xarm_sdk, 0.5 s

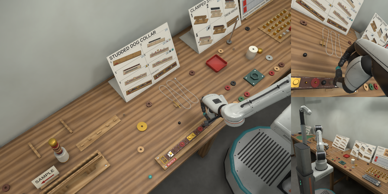R 457 417 74, 7 -3 -100, 90 -43 8, 2, tips 24 50 155, 26 81 157, 9 64 90, -15 61 80, -31 59 73. Base. Camera 147 1127 1361, 40 -36 -85, -67 -74 0
arm.set_servo_cartesian([457.1, 416.7, 74.1, 175.7, 0.0, 64.4])
arm.set_gripper_position(10)
arm.move_thumb(24.4, 49.8, 154.7)
arm.move_index(25.6, 81.5, 156.8)
arm.move_middle(9.4, 63.9, 89.5)
arm.move_ring(-14.7, 60.7, 79.5)
arm.move_little(-31.1, 58.9, 72.5)
base.move(0.0, 0.0, 0.0)

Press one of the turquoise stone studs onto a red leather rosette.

arm.set_servo_cartesian([426.0, 465.9, 59.1, 175.7, -0.3, 88.4])
arm.set_gripper_position(0)
arm.move_thumb(24.6, 55.8, 152.3)
arm.move_index(26.6, 75.7, 153.7)
arm.move_middle(9.3, 63.8, 90.1)
arm.move_ring(-15.0, 61.1, 78.6)
arm.move_little(-30.5, 58.9, 72.8)
base.move(-0.1, 0.0, 0.0)
